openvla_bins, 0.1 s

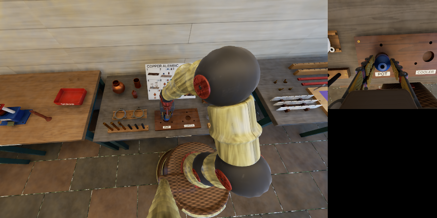R 20 52 871, 0 46 89, 100 -6 3, 48. Base. Camera 872, 0 -47 -88

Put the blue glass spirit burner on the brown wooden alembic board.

128 129 131 128 128 128 86 128 128 128
